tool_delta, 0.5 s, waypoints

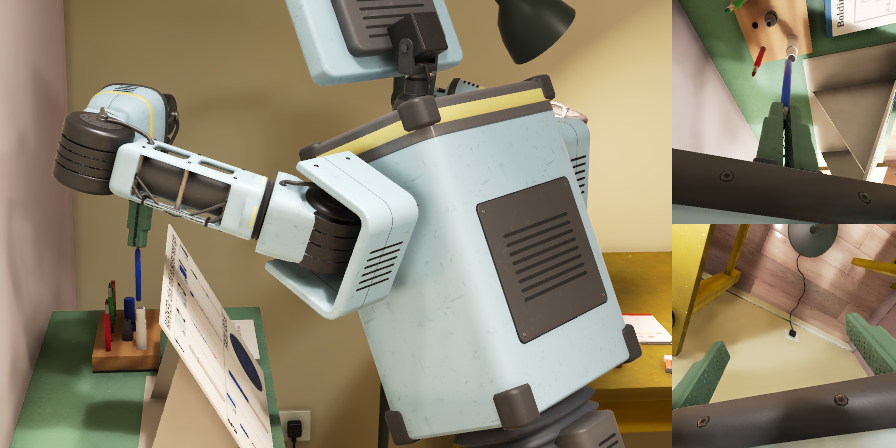R 163 587 2184, 1 100 0, -66 0 -75, 110. L -311 540 1692, -9 97 -24, 95 0 -32, 4. Base. Camera 762, 1 29 96, 100 -3 0

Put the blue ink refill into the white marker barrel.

R500500500 L509502536498501496496 B500500500
